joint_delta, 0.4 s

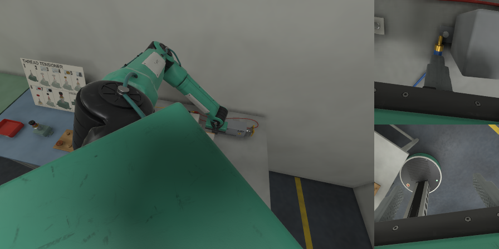R joints -25 132 34 114 -54 78 -139, 488 -311 594, 0 0 -100, 0 -100 0, 110. L joints 59 53 -109 89 -126 47 -81, 499 394 25, 12 10 -99, 66 -75 0, 0. Torso joints 917. Base. Head 57 56. Camera 92 59 846, 30 47 -83, 84 -54 0

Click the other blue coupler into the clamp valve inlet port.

R503499500502500501501500 L513517504525506512495521 B500500500
